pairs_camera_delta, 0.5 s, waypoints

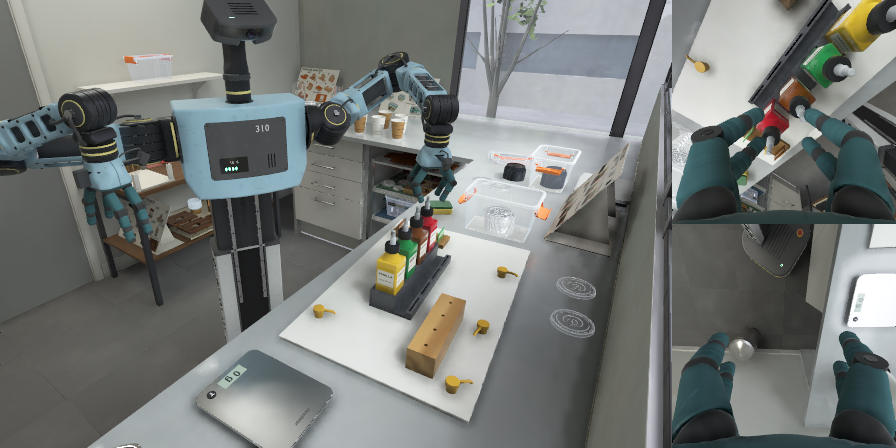R -429 -1 812, 0 89 45, 84 24 -48, 112, tips 19 -66 131, 19 66 131, -19 66 131, -19 -66 131. L 245 -78 1078, -1 88 47, -99 6 -13, 41, tips 18 29 132, 19 -28 131, -19 -29 131, -19 29 131. Base. Camera 667, 0 -89 -45

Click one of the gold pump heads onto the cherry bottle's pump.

R: position x=+2 y=+0 z=-1 rotation rx=+0.0 ry=+0.0 rz=+0.1 index index_x=+0 index_y=+0 index_z=+0 middle middle_x=+0 middle_y=+0 middle_z=+0 ring ring_x=+0 ring_y=+0 ring_z=+0 | L: position x=+190 y=+46 z=+4 rotation rx=+5.9 ry=-30.8 rz=-12.6 grip=+1 thumb thumb_x=+0 thumb_y=+0 thumb_z=+0 index index_x=+0 index_y=-1 index_z=+0 middle middle_x=+0 middle_y=-1 middle_z=+0 ring ring_x=+0 ring_y=+1 ring_z=+0 | base forward=+0 left=+0 turn_left=+0.0
